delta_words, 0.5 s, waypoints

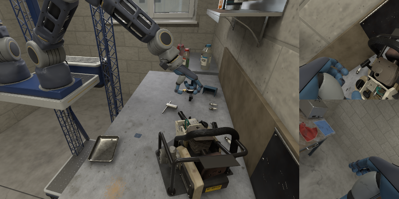R -576 11 389, 0 100 0, -25 0 -97, 81, tips 13 -10 103, 18 89 104, 3 90 105, -11 90 102. L 140 293 521, 0 99 -17, -100 1 5, 25, tips 13 -13 90, 13 -66 92, 5 -36 62, -8 -34 56. Camera 566, -1 51 86, 100 2 0

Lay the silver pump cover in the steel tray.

R right 0 L right 29 down 71 near 5 ccw 10 open 1t500500500i500500500m500500500r500500500
